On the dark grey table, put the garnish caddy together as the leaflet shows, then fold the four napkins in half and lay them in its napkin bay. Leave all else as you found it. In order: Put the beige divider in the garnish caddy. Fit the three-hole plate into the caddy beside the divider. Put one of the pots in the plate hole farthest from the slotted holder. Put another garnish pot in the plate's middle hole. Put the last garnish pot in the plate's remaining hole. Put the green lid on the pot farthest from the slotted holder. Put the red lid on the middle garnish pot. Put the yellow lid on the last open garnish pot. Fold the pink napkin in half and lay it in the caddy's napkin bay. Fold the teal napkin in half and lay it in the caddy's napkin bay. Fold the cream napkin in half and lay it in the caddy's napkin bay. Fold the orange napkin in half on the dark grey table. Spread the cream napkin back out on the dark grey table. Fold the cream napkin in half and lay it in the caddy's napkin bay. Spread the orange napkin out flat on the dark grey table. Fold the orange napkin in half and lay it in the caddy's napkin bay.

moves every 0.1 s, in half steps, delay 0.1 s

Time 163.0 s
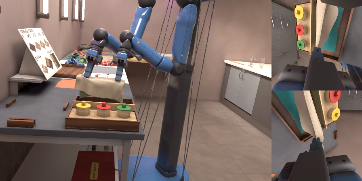C515 R446564532483589458500457410002e493532623 L486565532492590458500542591002e562545567

R520510434503488501500 L519512451503486493500
R518520445503490501500 L517520459504488495500
R513528457504492500500 L515528467504490495500
R511526472504496500500 L511528477504494495500
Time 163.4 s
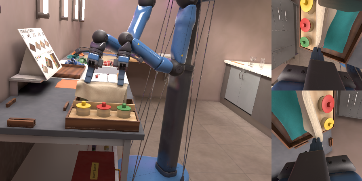C515 R450568518486590459508460409002e492525613 L490568521500592461492539592002e560545567

R507522484503498501500 L506524487503496498500
R505518492 L503516493502498499500
R502510496501500502500 L502510496
R501506497 L503504498
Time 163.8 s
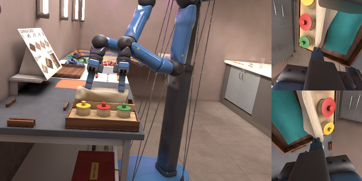C515 R452573514487591461510462408002e492523610 L491573518503593463491537592002e560545567

hold
L500500500502498499500
hold
hold
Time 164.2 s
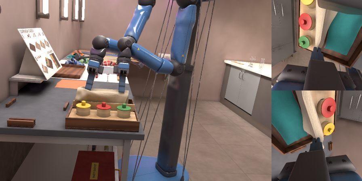C515 R452574514486591461510462408002e492523610 L491574518504593463490537592002e560545566

hold
hold
hold
R500496507 L500496507
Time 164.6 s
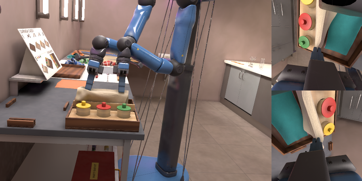C515 R452574514486591461510462408002e492523610 L491574518504593463490537592002e560545566

R499494514 L499494514
R497492523 L499492522
R496490528 L499490529
R497490530 L497490530
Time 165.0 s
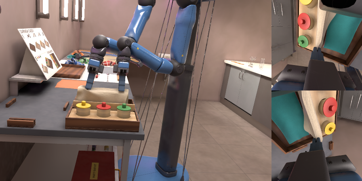C515 R452572518486591461510462408002e492526614 L491572522504593463490537592002e561545567

R498490527 L498492527
R498494520 L500494519
R497496511 L498496513
hold
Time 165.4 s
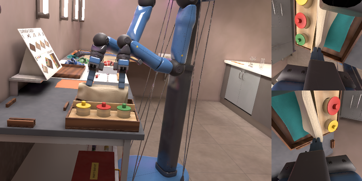C515 R451570523486591461510462408002e493529617 L490571527504593463490537592002e561545567

hold
hold
hold
hold
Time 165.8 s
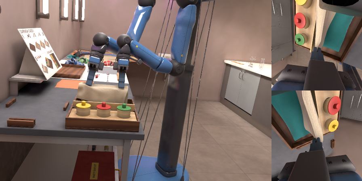C515 R451570523486591461510463408002e493529617 L490571527504593463490537592002e561545567

hold
hold
hold
hold
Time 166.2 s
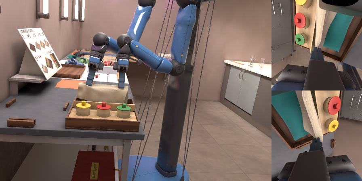C515 R451570523486591461510462408002e493529617 L490571527504593463490537592002e561545567

hold
hold
hold
hold
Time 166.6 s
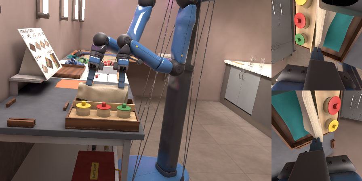C515 R451570523486591461510462408002e493529617 L490571527504593463490537592002e561545567

hold
R501500495 L502500496
R503502489 L503502489
R503502482 L503502482
R503502475 L503504475
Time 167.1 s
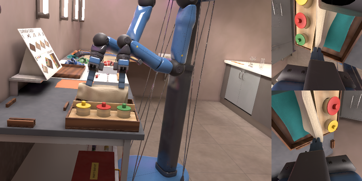C515 R451571521486591462510463408002e493527616 L491571525504593463490537592002e561545567

R503506475 L503508475
R502512480 L504512479
R500516496 L501516497
R500520512500498500500 L498520513
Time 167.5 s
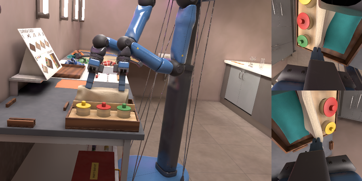C515 R452573517486591462510463408002e492525613 L491574521504593464490537593002e561545567

R499522517501496497500 L498522520500498500500
R498522515502494496500 L497522523500496500500
R498522513502492496500 L497522523503494501500
R499522510503490493500 L498522520503492501500
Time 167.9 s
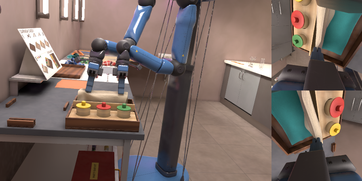C515 R451579520490592462513464408002e492526615 L490579526505593464487536592002e562545567

R499520505504488491500 L499520517503490501500
R499518503503486489500 L499518517502490499500
R499514503501488490500 L499514514500492500500
R500510504500492493500 L499510510500494500500
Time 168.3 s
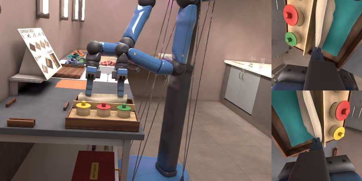C515 R451583521501593464519464409002e488524613 L490583529507593465481536591002e562545567

R501506502500494496500 L500508507
R501504502501496497500 L500504507500498500500
R500502500502498499500
hold
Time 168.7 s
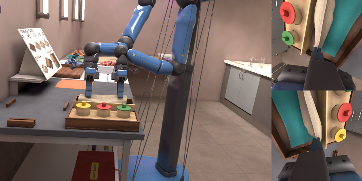C515 R451584522504593464521464409002e487523613 L490584531508593465479536591002e562545567

R500500500 L500500500
hold
hold
R500494500498502501500 L501494497
R502490499499504503500 L501490495500502500500
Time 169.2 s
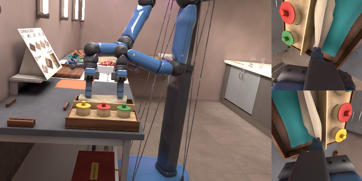C515 R451584521504593464521464409002e487524613 L490584531508593465479536591002e562545567

R501484497498506504500 L504484491497504499500
R500478496496508505500 L503478486497506499500
R500474496495512508500 L502474485497508499500
R501472495496512509500 L503472482497510499500
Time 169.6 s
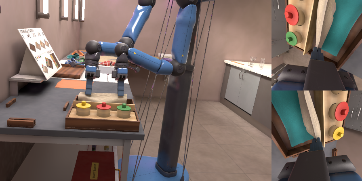C515 R451580521499592462517463409002e489526614 L490580528507593464483537591002e562545567

R502472492495512508500 L504472479497508499500
R501474486494512509500 L504474476496506500500
R502482480495510508500 L502482473495506499500
R503488477495506508500 L502488473495504499500
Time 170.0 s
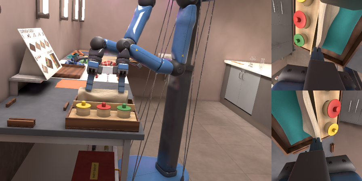C515 R452574518489591459511460409002e492526614 L491575523504592461489539591002e561545567

R502492480495504508500 L503492477
R502494485496504505500 L504494484497502499500
R500494488 L503496489
R500496493499502503500 L500496493
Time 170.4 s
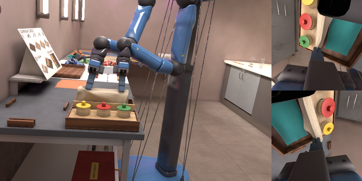C515 R452573514484589457510458410002e493526613 L491573519504591459491542591002e561545567

hold
hold
hold
hold
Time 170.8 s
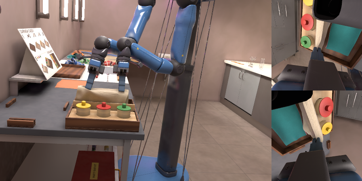C515 R452572514483589457510458410002e493525612 L491573518504591459491542590002e561545567

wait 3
L502500499
L500502500
R501504502 L501504502
R499510503502500499500 L500508504
R499516505 L500514504503500501500
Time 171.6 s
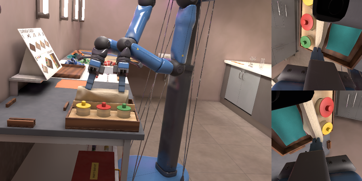C515 R452574514483589457509458410002e493525612 L491574518504591459491542590002e561545567

R498516508 L501516509
R499514517501500502500 L499516517
R497510523 L497512523
R498510527502500499500 L498510527
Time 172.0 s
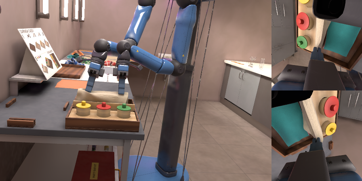C515 R452577517483589458510459409002e494528615 L491577521504591459491541591002e563545567

R497510530 L497508530503500501500
R496508528501498497500 L497508530
R497508525502498496500 L497508525
R498506520 L499506522502500499500
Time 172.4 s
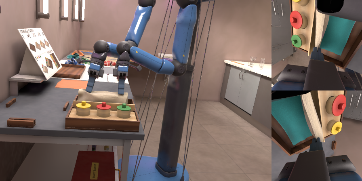C515 R451579523485590459510460409002e494530620 L490579528504592460491540591002e564545568

R498506515502500499500 L499504517
R498504513502500499500 L500504512
R498500508 L500502507
R499500503
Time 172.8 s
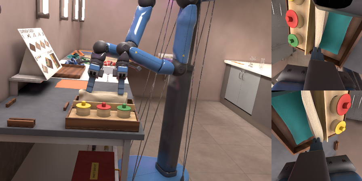C515 R451580526486590460509461409002e494531621 L490580531504592461491539592002e564545568

hold
hold
hold
hold
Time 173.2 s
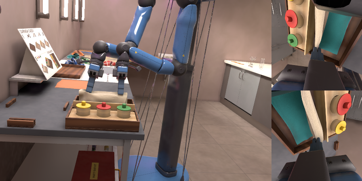C515 R451580526486591460509461408002e494531621 L490580531504592461491539592002e564545567

hold
L502500499
hold
hold
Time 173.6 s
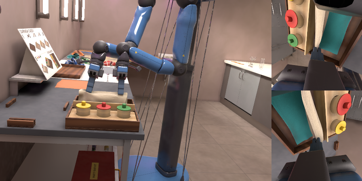C515 R451580526486591460509461408002e494531621 L490580530504592461491539592002e564545568

hold
R499502498501496497500 L501502502501496502500
R500506496501492495500 L501506502503494501500
R502510492503488493500 L499512503502492499500
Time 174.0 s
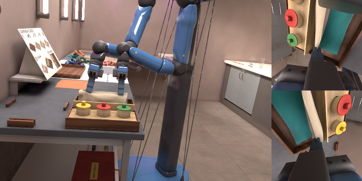C515 R451581526489591460511461409002e493531620 L490581531504592462489538592002e564545568

R501514490503486493500 L499514505502488499500
R501520490504484491500 L500518507503486501500
R502522492504482488500 L499522510503486501500
R501522495505482490500 L497522511503490501500
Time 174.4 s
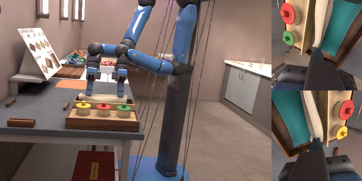C515 R451585523501593462520463409002e489526616 L490585532508593464479537591002e563545567

R500520500506486491500 L497520514503492501500
R499518510505494492500 L498520515503496501500
R498516515502498496500 L500518516503500501500
R500514516502500499500 L501514513503500501500
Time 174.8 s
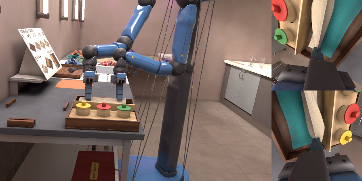C515 R451589525508594466524465410002e486524614 L489590535509594466476535591002e563545567

R501510513 L500510512503500501500
R499508510 L499506510
R499506505502500499500 L499504505
hold
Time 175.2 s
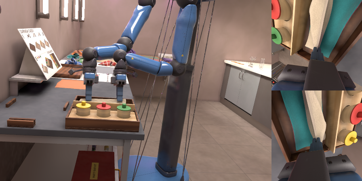C515 R451591527509594467524466409002e486525615 L489591537509594467476534591002e563545567

L500502500
hold
hold
R500500504 L502500503500502500500
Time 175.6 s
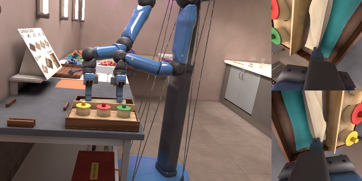C515 R451592527509594467524466409002e486525615 L489592537509594467476534591002e563545567

R499504510501502502500 L500504507
R498508515501504502500 L499508510501502502500
R497510518500504500500 L500510512503504501500
R497514523502504499500 L500512516503506501500
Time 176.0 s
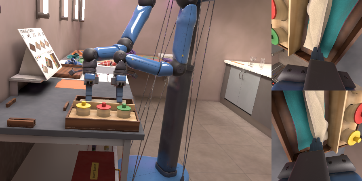C515 R451593530508594467522466408002e487527617 L489593539507594468478533592002e564545567

R497514525503506501500 L500514519503506501500
R497516525 L498516520503504501500
R496516524501504502500 L500516519502504499500
R497514523503504501500 L499514517502504499500
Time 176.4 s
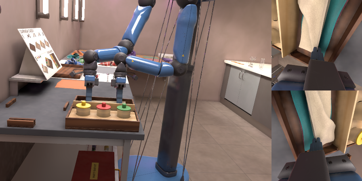C515 R450597536506595468519468407002e488530621 L489597543506595469482532593002e565545567

R497510518503504501500 L499510514503504501500
R498508513 L499508510
R499506510500502500500 L500506507
R500504507500502500500 L500504504500502500500
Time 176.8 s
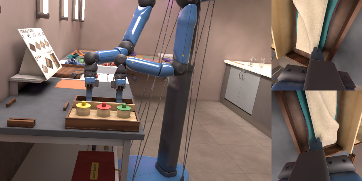C515 R449599539505595469517469406002e489531624 L488599546505595470484531594002e565545567

R499504505 L500504504
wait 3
R500500500500500500516 L500498500500500500516
hold
hold
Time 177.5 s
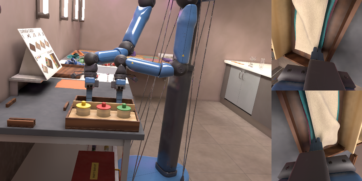C515 R449599540505595469516469406002e489531624 L488599546505595470484531594002e565545567

hold
hold
hold
hold
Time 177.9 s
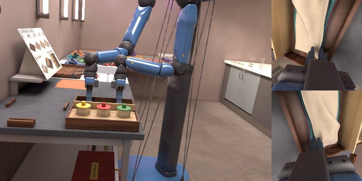C515 R449599540505595469516469406018e489531624 L488599546505595470484531594018e565545567

hold
hold
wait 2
R499494503 L501496502
R500488504 L500490504
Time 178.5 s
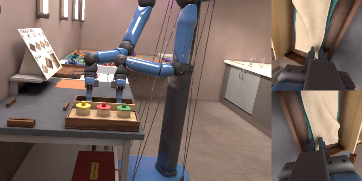C515 R449599540505595469516469406018e489531624 L488599546505595470484531594018e565545567

R501480509 L501480509
R500472512 L500470512
R498460515500502500500 L498460513500502500500
R499452517500504500500 L498454513
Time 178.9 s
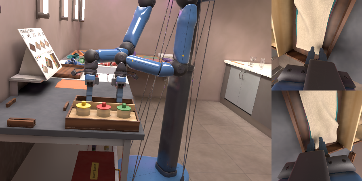C515 R449594542505595469516469406018e490533627 L488594548505595470485531594018e565545567

R499458514 L497456511500502500500
R498466513502502499500 L499464510500502500500
R498474508 L501474506500502500500
R499482505 L499484503
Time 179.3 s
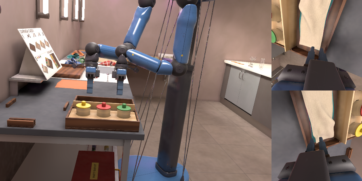C515 R449585545505595469514469406018e491534629 L488585551504595470486531594018e564545567

L501492502
R501498502
L500500500
hold
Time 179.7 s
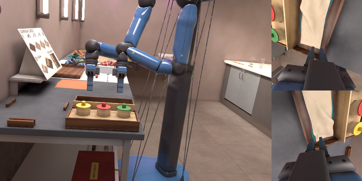C515 R449583546505595470514469406018e491534629 L488584551504595469487531594018e564545567

hold
hold
B500499497
B500498487
B500496472
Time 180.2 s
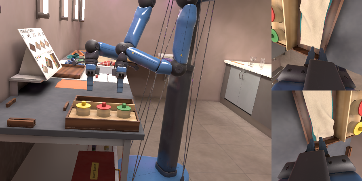C515 R447584547504595470512469406018e491534631 L487584552503595470488531594018e563545567

B499494458
B499493447
B499492439
B499491433
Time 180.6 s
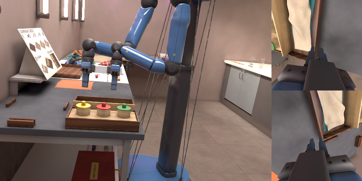C515 R435584569499595469497469405018e492534644 L475584567498595469503531595018e553545570

B499490430
B499490431
B499491435
B499492442
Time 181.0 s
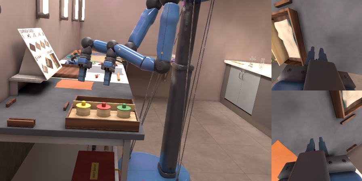C515 R425584600493595470477469408018e496534661 L464584590492595470523531592018e540545576

B499494452
B499495465
B500497479
hold
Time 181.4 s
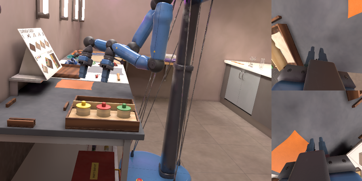C515 R423583617490595471467469411018e500534670 L460584603489595471533531589018e534545581

hold
R495500508502506499528 L493500500502506499528 B500500500
R492500521502512499500 L485500507502512499500
R487502536503518498500 L477500512503518498500
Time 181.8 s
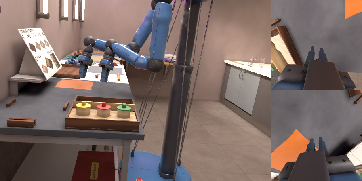C515 R422583619489595472462470412018e500535671 L458584603488595473538530588018e533545581

R484502547505524497500 L468500517504524500500
R480502555505530497500 L459500521506530499500
R477504558507534496500 L454502521507534496500
R478502560507534496500 L450502521506534494500
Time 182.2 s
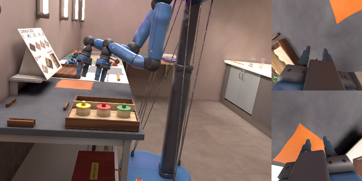C515 R417584631486597479443475422046e499535673 L450584608485597480557525578046e528545584

R478502560507534496500 L448502522505534497500
R481504561507534496500 L448502527507536496500
R481504561506534494500 L448502530506536494500
R481506561506534491500 L443504530505534492500
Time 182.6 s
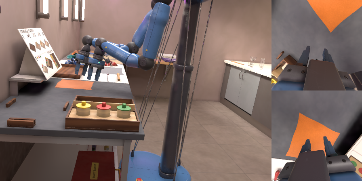C515 R413585644485598487424480439046e497534676 L438585613485598488577519561046e518543588

R478508560506534491500 L441508534505534492500
R476510561506534491500 L439510538505534492500
R478514563506534491500 L436512541506532491500
R476516561505534490500 L434516545505532490500
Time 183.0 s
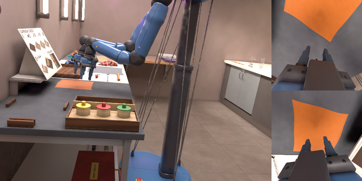C515 R408588658490599495409489460046e492532679 L424587622490599495591511539046e503539594

R475518562504534488500 L433518548505534490500
R476522561504532488500 L433520548504532491500
R478528556503530489500 L437526546503530489500
R484542538502522492500 L455540534502522492500
